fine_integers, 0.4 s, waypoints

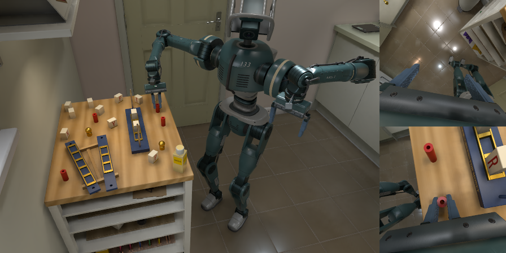R 367 -289 1018, 23 37 -90, 85 -53 0, 19. L 309 382 1209, 0 0 -100, 0 -100 0, 110. Base. Camera 1179 680 1845, -59 -53 -61, -68 73 2
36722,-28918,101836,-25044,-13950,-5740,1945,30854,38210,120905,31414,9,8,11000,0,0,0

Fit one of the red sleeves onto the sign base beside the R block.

41752,-34727,113529,-27716,-9467,-6387,0,30854,38211,120906,31414,9,8,11000,2,3,3
